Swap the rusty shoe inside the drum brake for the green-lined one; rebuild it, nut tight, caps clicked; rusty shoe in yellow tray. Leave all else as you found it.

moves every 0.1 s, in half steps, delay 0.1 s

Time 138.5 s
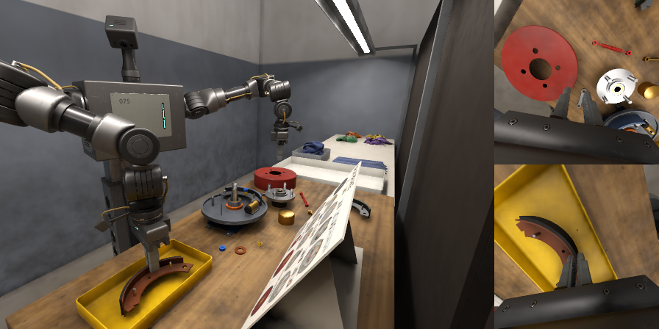C516 R444598369500600500432500573014e392499358 L539567507499600500511500401024e523484564

R500464500 L546526490500440500500
R502440499 L552530488499430498500
R500420500 L555530489499426498500
R498408501 L556530488499424498500
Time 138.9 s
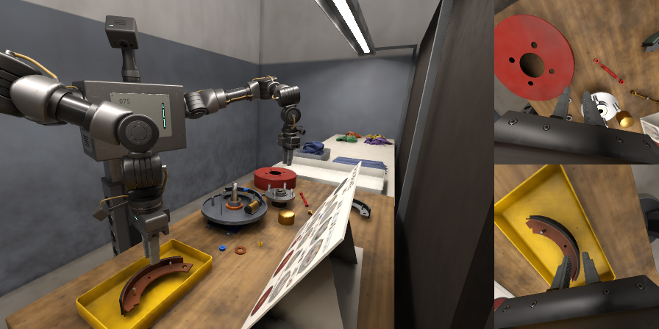C516 R445585369500600500432500573022e390492358 L549573505499600500556500417024e525487559

R497406499 L556530488500426500500e513510461
R494412494 L558532487502426499500
R491424489e478446507 L558532487502424499500
R484448486 L555532486499424498500
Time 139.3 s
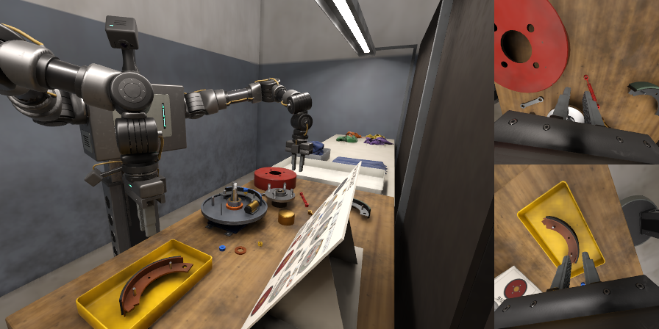C516 R443569367500600500432500573022e386480359 L561580502499600500590501457024e528490550

R484468486 L555530486499424498500
R490484492 L556530488499426498500
L557530485501426497500
R499500498 L552530488502432499500
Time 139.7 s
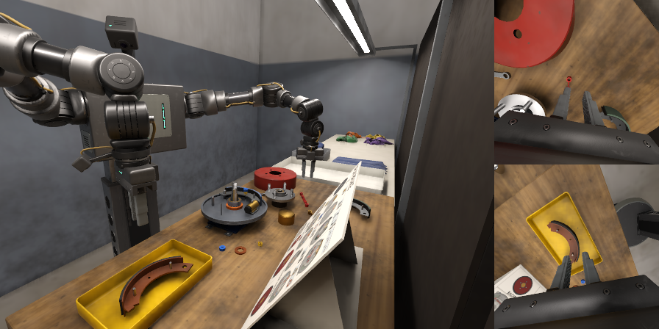C516 R442566366500600500432500573022e383477359 L572586499500600500600500508024e530496541

L546526490500438500500
L536520493499452498500
L525514494499468498500
L512506497500484500500
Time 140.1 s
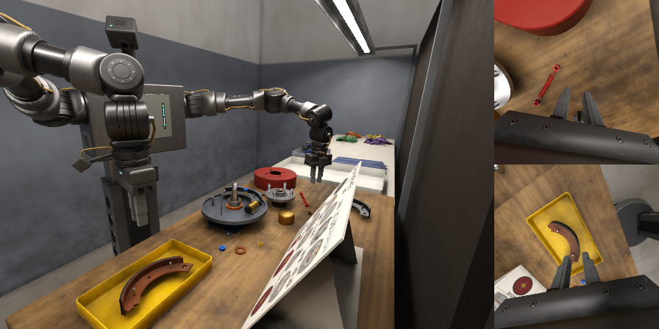C516 R441566366500600500432500573022e383477359 L579590498500600500593500538024e531502532

hold
hold
hold
hold
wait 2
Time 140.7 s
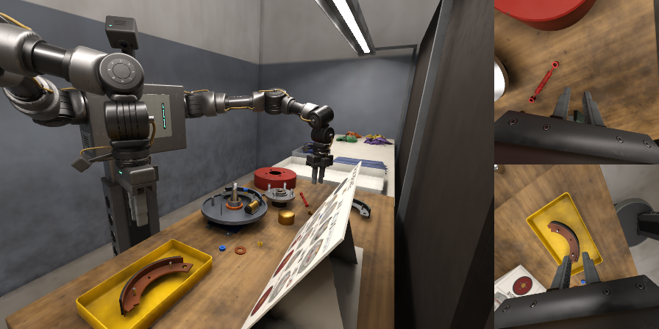C516 R441566366500600500432500573022e383477359 L579590498500600500592500538024e531502531

L500498500
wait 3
B503500500
B513500500
B528500500
